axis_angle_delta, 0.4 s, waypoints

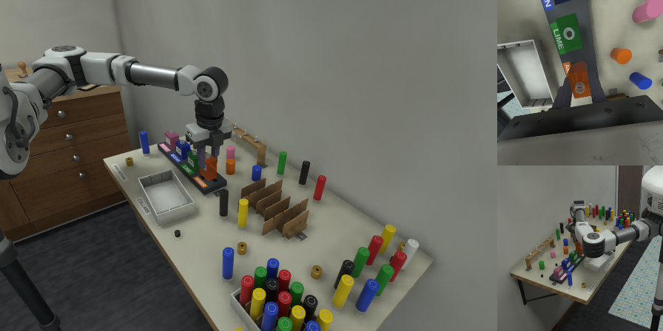R 636 145 84, -2 9 -100, 97 24 0, 30. Base. Camera 433 -481 521, 39 73 -56, 90 -43 7

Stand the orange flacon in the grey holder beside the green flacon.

position: 0.1 0.0 -0.5; rotation: 0.00 0.27 -0.96 0.1; gripper: 0.0
base: 0.0 0.0 0.0
